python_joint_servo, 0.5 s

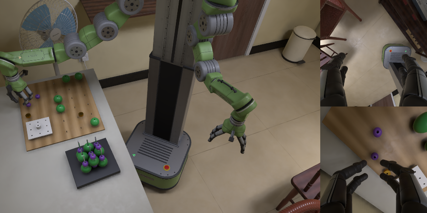R joints 49 41 8 42 144 111 1, 452 -623 898, 0 1 -100, -7 100 1, 29, tips 19 -22 147, 18 23 147, -18 23 146, -18 -23 147. L joints 40 -38 79 71 58 -146 108, 334 410 988, 0 0 -100, 0 -100 0, 126, tips 18 74 147, 18 -74 147, -18 -74 147, -18 74 147. Torso joints 810. Base. Camera 1144 318 1993, -65 -19 -74, -37 93 8
right.servo_j([0.854, 0.710, 0.139, 0.731, 2.518, 1.931, 0.023])
right.gripper.move(0.029)
right.move_thumb(0.019, -0.022, 0.147)
right.move_index(0.018, 0.023, 0.147)
right.move_middle(-0.018, 0.023, 0.146)
right.move_ring(-0.018, -0.023, 0.147)
left.servo_j([0.702, -0.665, 1.375, 1.240, 1.018, -2.544, 1.887])
left.gripper.move(0.126)
left.move_thumb(0.018, 0.074, 0.147)
left.move_index(0.018, -0.074, 0.147)
left.move_middle(-0.018, -0.074, 0.147)
left.move_ring(-0.018, 0.074, 0.147)
torso.move(0.810)
base.move(0.000, 0.000, 0.000)

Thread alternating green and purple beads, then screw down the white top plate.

right.servo_j([0.849, 0.729, 0.080, 0.699, 2.573, 1.820, 0.081])
right.move_index(0.018, 0.023, 0.146)
right.move_ring(-0.018, -0.023, 0.146)
